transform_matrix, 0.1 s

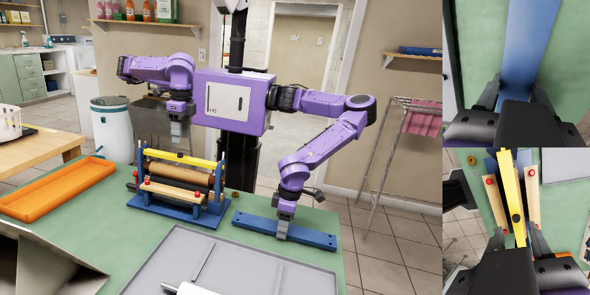R 486 -18 262, 0 0 -100, 100 7 0, 46. L 477 342 24, -1 0 -100, -100 -6 1, 56. Base. Camera 1192 385 586, -86 -32 -40, -37 93 6
right matrix: -0.066 0.998 0.003 0.486 0.998 0.066 -0.001 -0.018 -0.001 0.002 -1.000 0.262; gripper: 0.046
left matrix: 0.060 -0.998 -0.008 0.477 -0.998 -0.060 0.001 0.342 -0.001 0.008 -1.000 0.024; gripper: 0.056
base: 0.000 0.000 0.000

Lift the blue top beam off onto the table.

right matrix: -0.066 0.998 0.002 0.485 0.998 0.066 -0.002 -0.019 -0.002 0.002 -1.000 0.263
left matrix: 0.059 -0.998 -0.004 0.476 -0.998 -0.059 0.001 0.341 -0.001 0.004 -1.000 0.017; gripper: 0.046
